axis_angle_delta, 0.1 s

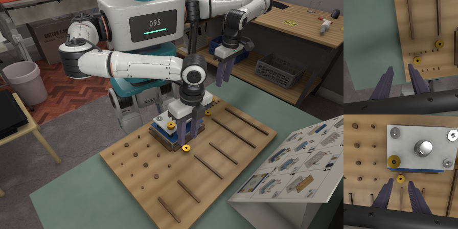R 539 -92 90, 0 0 -100, -10 99 0, 42. L 359 212 103, 0 0 -100, 20 -98 0, 42. Base. Camera 890 -369 619, -62 38 -69, 51 86 1

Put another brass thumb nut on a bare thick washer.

right position: 0.0 -0.1 -1.6; rotation: 0.34 -0.08 0.94 1.1
left position: 0.0 0.0 0.0
base: 0.0 0.0 0.0
